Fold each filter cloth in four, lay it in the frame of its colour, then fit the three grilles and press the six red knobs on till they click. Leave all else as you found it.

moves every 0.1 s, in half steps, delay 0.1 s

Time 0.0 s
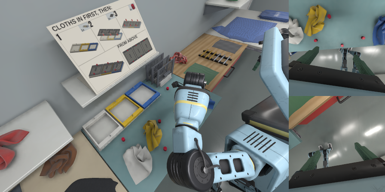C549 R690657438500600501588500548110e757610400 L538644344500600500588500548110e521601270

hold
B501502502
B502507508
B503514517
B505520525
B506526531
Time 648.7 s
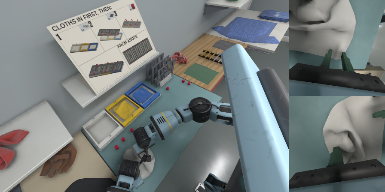C549 R482701312500600500414500448000e554633338 L469703279499600501555501417030e461641202

hold
hold
L500504500
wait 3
L500506500
hold
hold
L502504499
hold
hold
L500506500499500498493
hold
hold
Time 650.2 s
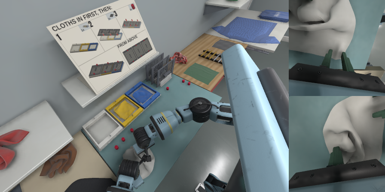C549 R482701312500600500414500448000e554633338 L469703279500600500555500417023e461641202

L501504497
L501504497500500500494
hold
L502506499
hold
L502506499499500498494
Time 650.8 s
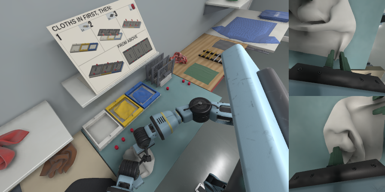C549 R482701312500600500414500448000e554633338 L469703279500600501555501417017e461641202

hold
L500504500
hold
L500504500500500500496
hold
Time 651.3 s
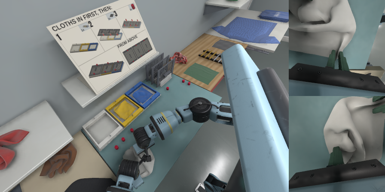C549 R482701312500600500414500448000e554633338 L469703279500600500555500417006e461641202

L502506499
hold
L502506499500500500495
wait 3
L499504498
hold
hold
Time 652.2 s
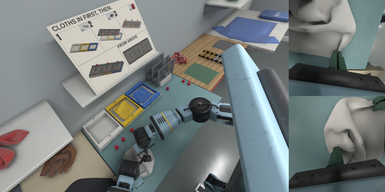C549 R482701312500600500414500448000e554633338 L469703279500600501555501417002e461641202

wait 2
R498498501
R501496502500500500514
R504494502498500501508
R505494504498502501518
R506496506498502504500
R509498506498500504525
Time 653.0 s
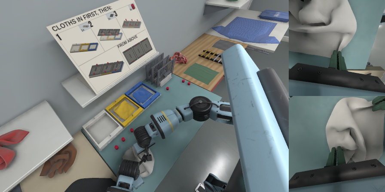C549 R483700313499600499414498449006e555633341 L469703279500600501555501417002e461641202

R509500506498500504500
R508504505
R504506502498500501500
R501504502
R501502502
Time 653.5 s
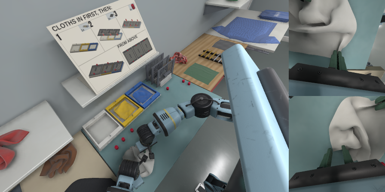C549 R485700314496600497414495449031e557633344 L469703279500600501555501417002e461641202

hold
hold
hold
R500502500
R500504500
R499506498
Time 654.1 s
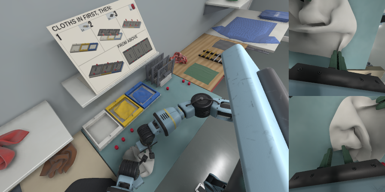C549 R485701314496600497414495449031e557634345 L469703279500600501555501417002e461641202

R499506498
R500506500
hold
R498504501
R500506500
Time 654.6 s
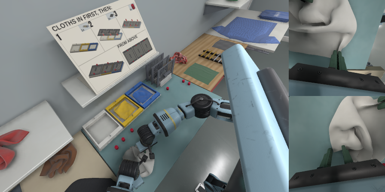C549 R485702314496600497414495449031e557634344 L469703279500600501555501417002e461641202

R500506500
R500506500
hold
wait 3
R500506500498500501495
hold
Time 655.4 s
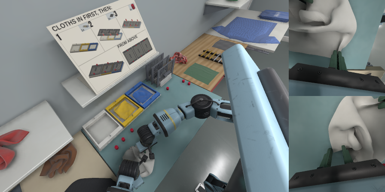C549 R485702314496600497414496449030e557635344 L469703279500600501555501417002e461641202

hold
hold
R499504498500500500494
hold
hold
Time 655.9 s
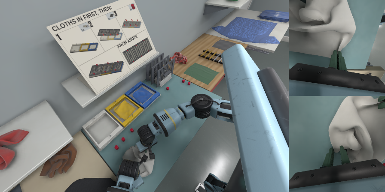C549 R485702314496600497414495449021e557635344 L469703279500600501555501417002e461641202

hold
R500506500500500500495
hold
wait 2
R500504500500500500495
hold
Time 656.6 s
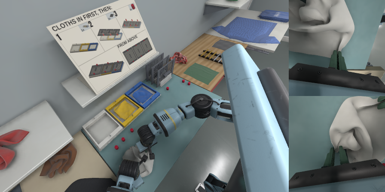C549 R485702314495600497414494449011e558635344 L469703279500600501555501417002e461641202

R501506502
hold
R501506502500500500497
R501506502502500499509
R501506502501500497497
R500506500
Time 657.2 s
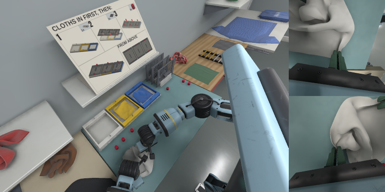C549 R485702314495600497414494449007e558635345 L469703279500600501555501417002e461641202

R500506500500500500505
hold
R500506500500500500495
hold
R500504500
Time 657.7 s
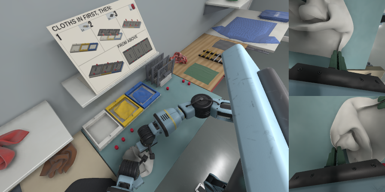C549 R485702314495600497414494449003e558635345 L469703279500600501555501417002e461641202

hold
hold
R500506500
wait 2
R501504502
R503502501499502498500 L502500499
R506494501501508497500 L502492499499498498500
R509482504501514497500 L500482500
R513466506501520497500 L501466502502496499500
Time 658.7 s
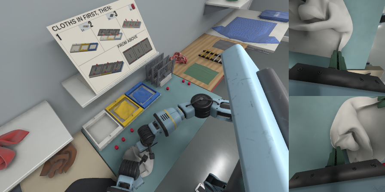C549 R485701315496600498412496452003e558634346 L469702279500600500556500417002e461640202

R517456508501526497500 L501456502502494499500
R521450511502530496500 L501450502501494497500
R522448510501532494500 L504448502500494496500
R522446510501532494500 L504448502501494497500
R524448509501532497500 L505450504501496497500
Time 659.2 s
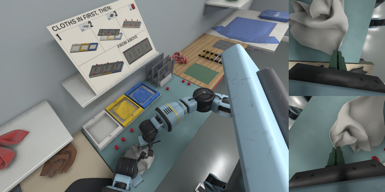C549 R490690317498600499403498474003e560629351 L470691279502600501560500420002e460637202

R527450509499532498500e517470527 L509450506501496497500
R530452510499530498500 L512452509501494497500
R530452510499528498500 L515452509502494499500
R531456509497528499500 L517454508502496499500
R533454508497528499500 L518452510502496499500
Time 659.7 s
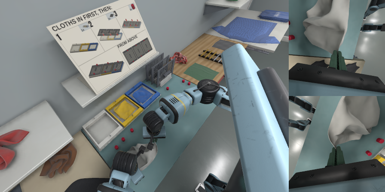C549 R497676319500600499400500503003e565622358 L472677281504600503564500423002e459633204

R533454508497528499500 L518454510501494497500
R531452509497528499500 L519454512
R531454509497526499500 L516454511502496499500e496478519
R533454508497526499500 L516454511502494499500e496476519
R534454509497528499500e525472522 L518454510501494497500e496478519
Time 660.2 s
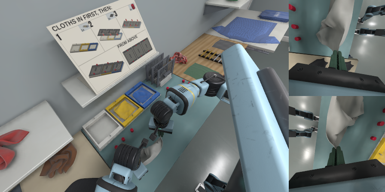C549 R506663322498600497404499529003e572617365 L477664284505600505567500426002e458628208

R535454511497526499500 L522456512501496497500e497470521
R535458511497522499500 L525458513502496499500e497462518
R538462512497520499500 L529462513e498466520
R541464512498518501500 L533464512501498497500e499468522
R545466515498514501500 L536466513e500462523
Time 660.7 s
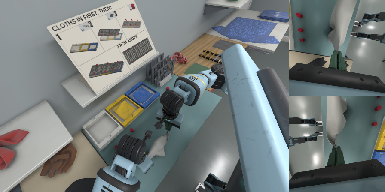C549 R517650325497600495414500551003e582609372 L485651288507600506570500428002e457618215

R545466515498514501500 L538466516500498500500
R545468515498514501500 L537468514500496500500
R545466515497514499500 L537468514
R543468516497512499500 L537468514e506468532
R543468516498512501500 L538468516502498499500e507458526
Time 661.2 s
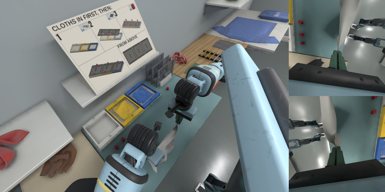C549 R529642328495600494421500561003e591606377 L494643291507600506571499430002e457612222

R546470514498512501500 L540472515e509462525
R548474513498510501500 L542476511
R551484510497508499500 L545484507
R554490507 L547490504
R557494505 L550494502500498500500
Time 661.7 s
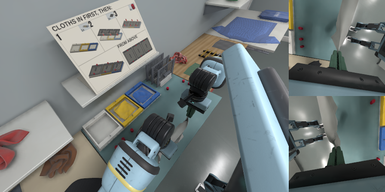C549 R542635332493599492427500569003e603603382 L506636295508599507572499430002e460603230

R558498502 L551498499
R556500503 L551500499
R552500503 L547500499
R539500502 L538500500
R527500502 L527500497
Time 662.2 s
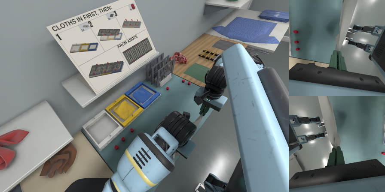C549 R558634333493599492428500569003e618604385 L521635295508599507572499431002e463600239

R514500500 L513500499
R507500500 L504500500
hold
L500500500
hold
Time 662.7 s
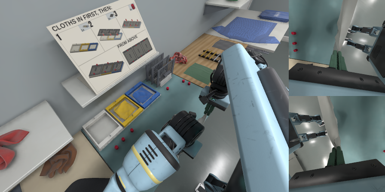C549 R561634333493599492428501569003e620604385 L523635295508599507572499431002e463600241

hold
hold
hold
hold
hold
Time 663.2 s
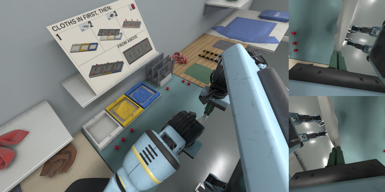C549 R561634333493599492428501569003e620604385 L523635295508599507572499431002e463600241

R502500499
R503502498 L502502499
R506506494499502498500 L506508494497500499500
R508512490495502496500 L510512489496500498500
R515518486494500494500 L514520484494500494500
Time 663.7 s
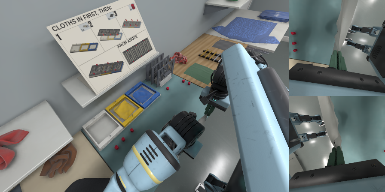C549 R561634332494599492428501569003e620605385 L524635294508599506572498431002e463600241

R520526483493500493500 L519526481493500493500
R518534484493502493500 L518534484493500493500
R513540487493502493500 L513540487494502494500e497520499
R509548492 L506548491494500494500
R505554497498500497500 L502554496497500495500
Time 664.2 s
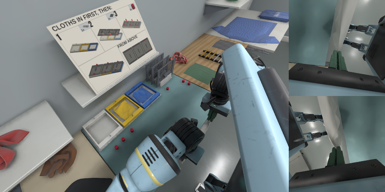C549 R566644328500599485429510569003e621611386 L528645290514599500571490431002e462607241

R502556499496500498500e507528500 L500556500498500497500
R497556502e507526500 L498554501
R494554506499500498500e506526501 L494554506499500498500
R490552511 L490552511499500498500
R483550518 L482550516
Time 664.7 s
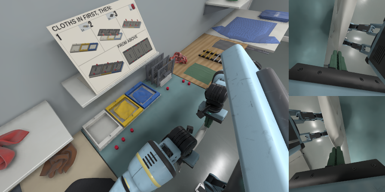C549 R565659329502599483429513569003e622619386 L528660290517599498571487431002e461617240

R477548524500500500500 L476548522
R475548528 L474546526
R471546530 L470546528
R470546528 L470546528500500500500e502518499
R470546528 L470546528
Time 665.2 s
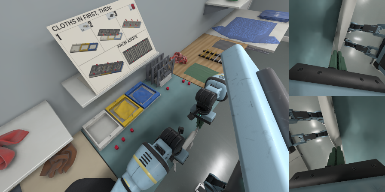C549 R559671335503598483429514569003e622625386 L522672296517599498571486431002e461623239

R471544530 L470542531
R470540531 L470540531
R466536533500500500500 L468534532499500498500
R465530534499500498500 L466530533
R465526534 L463524535
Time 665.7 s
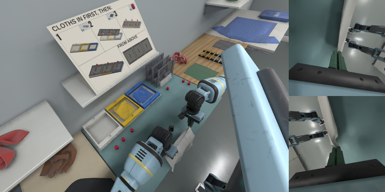C549 R549683344503598483429514569003e618631384 L512684305518598497571485431002e463629241

R464524537 L461522536499500498500
R462522538500500500500e476502496 L462522538
R462522538499502498500e474500495 L464522537
R462520538 L463520535499498498500
R466520536499500498500 L463518535
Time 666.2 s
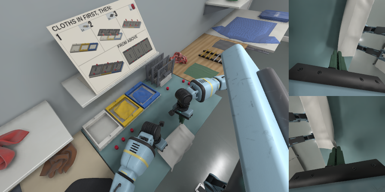C549 R540689353504598481429516569003e612632383 L503690314519598496571484431002e465631244

R466518533497500499500 L466516536499500498500
R466514533497500499500 L466514533497500499500e511498526
R468512532498500497500 L468512532496500498500e512496528
R469508529498500497500 L470508531498500497500
R469508529498500497500 L469508529498500497500
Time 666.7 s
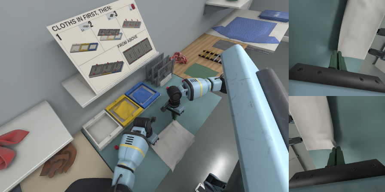C549 R531694362507597479430520568003e604634381 L493695324521598494570481432002e468632251

R470508531498500497500 L470508531498500497500
R471508530498500497500 L471508530498500497500
R472508527 L472506527496500498500
R474508526498500497500 L474506526496500498500
R475506525 L475506525
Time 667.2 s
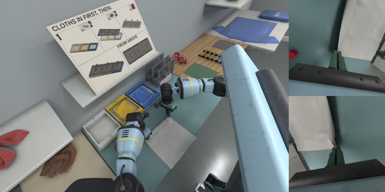C549 R523696370510597476430523568003e594635377 L485697331524597491570476432002e474633260

R476504522496500498500 L477506524499500498500
R478504521 L479506523498500497500
R479506520498502497500 L479506523496500498500
R483506518 L481504519496498498500
R485504514499500498500 L486502516
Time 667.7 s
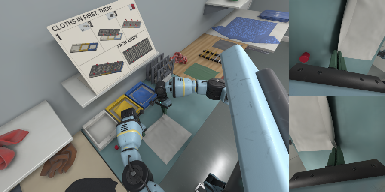C549 R516697376512596473431528567003e584635372 L479699338527596488569472433002e482633270

R490502511 L490502511500500500500
R494500506
L497500502
R498500501
hold
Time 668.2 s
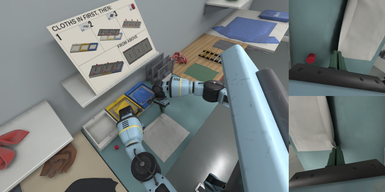C549 R514698379513595473431529567003e579635368 L476699340528595488569471433002e489633276

hold
hold
R500500500499500498514 L500500500500500500514
hold
R499500498500500500500
hold
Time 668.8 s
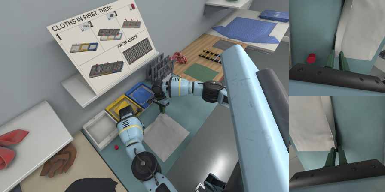C549 R514698379514595472432529567017e578635368 L476699340528595488569471433016e489633276

hold
hold
hold
R500498500 L500498500
R499496503501500502500 L498494501
R498490504504500502503 L497490502501500502503
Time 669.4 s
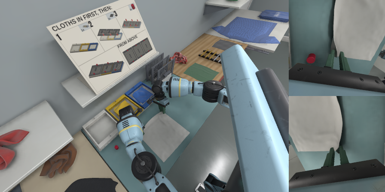C549 R514698379513595473431529567017e579635368 L476699340528595488569471433016e489633276

R496486505505500504500e507484507 L495486503505500504500
R494480506506500506500 L492480505506500506500
R494476506507500507500 L492476503505500508500
R501478502509498506505 L499476498505500508505
R507472496511498507500 L506474491506500510500
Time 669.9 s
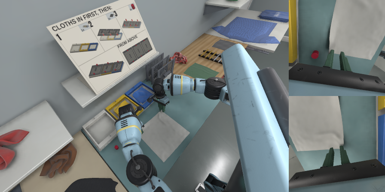C549 R513693380509597478430522568025e581632371 L475694341522597492570478432024e485630273

R514472489513500506505 L513472483506500513505e454478456
R522474482515500505500 L518472477505502516500
R527476476515498505500 L524476474505502516500
R530480472512498504500 L527482471503500512500
R531488471509500504504 L530488469502500511504
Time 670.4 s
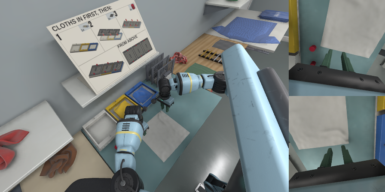C549 R518686375503600491428508569030e592628378 L480687336509600497572491431029e473625261

R530494469507500503500 L532494468503500508500
R532498468506500501500 L535500469501500506500
R532500468506500501500e525494510 L533502470501502506500
R529502470506500501500 L530502472501502506500
R521502477 L522500479
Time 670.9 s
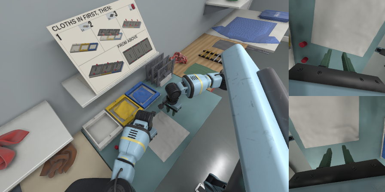C549 R527685367500600499428501570034e602627381 L488686328502600499572498430033e468624254

R515502486502500499503 L515500486499500503503
R507500493 L507500493
R502500496500500500500 L503500498
hold
hold
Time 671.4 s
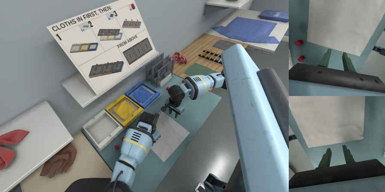C549 R529685364500600500428500570037e604627382 L491685325500600499572500430036e467624252

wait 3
L500502500
R500502500 L500504500
R501508497 L499508498
R501516494500502500500 L499514498500502500500e499500498
R502524492500504500500 L497524499502504499500e499506498
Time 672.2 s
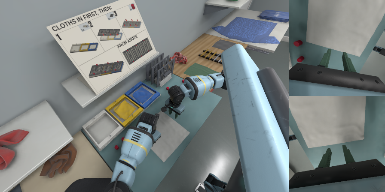C549 R529686364500600500428500570037e604627382 L491687325500600499572500430036e467625252

R502532492500504500500 L497532499502504499500e501514497
R502536492500504500500 L496538498500504500500
R502536492500504500500 L497536499500504500500
R501532494 L500534500
R501526497 L500528500
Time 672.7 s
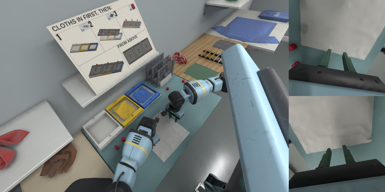C549 R530696361500600500431500573037e604633381 L491697324500600500569500428036e468629251

R501524497 L500524500
R500520500 L500518500
R500516500 L500514500
R500510500 L500510500
L500506500
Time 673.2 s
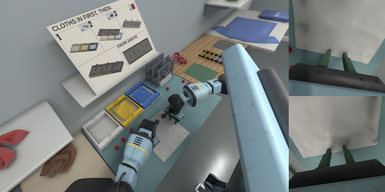C549 R530700361500600500431500572037e604635381 L491701324500600500569500428036e468631252

R501502502
hold
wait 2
L500502500
R500502500 L500504500
R500504500 L500506500500502500500
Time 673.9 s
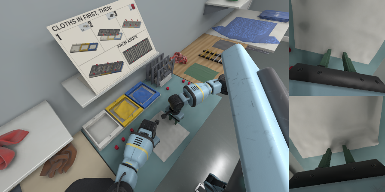C549 R530701361500600500431500572037e604635381 L491702324500600500569500428036e469632252

R500506500
R499506498 L500504500
R499506498 L500506500
R500504500 L500506500
R500506500500500500497 L500506500
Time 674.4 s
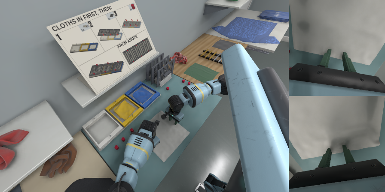C549 R530702361500600500431500573037e604636380 L491703324500600500568500427036e469633252

L500506500500500500497
hold
R500506500500500500496
R500504500500500500509
hold
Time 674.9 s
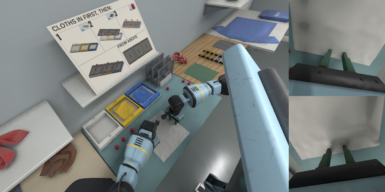C549 R530702361500600501431499573037e604636380 L491703324500600500568500427033e469633252

hold
L500506500500500500503
hold
hold
R500504500499500498494 L499506498499500498493
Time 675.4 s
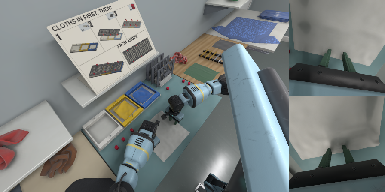C549 R530702361500600501431499573036e604636380 L491703325500600501568501427036e469633252

hold
hold
R502506499
R502506499498500501494 L500504500500500500494
hold
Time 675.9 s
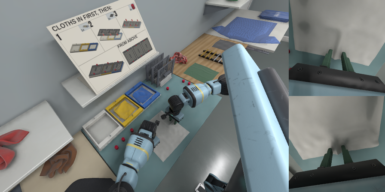C549 R530702361500600500431500573024e604636380 L491703325500600501568501427024e469633252

L499506498
hold
R501504502499500498494 L502506499499500498494
hold
R500506500
hold
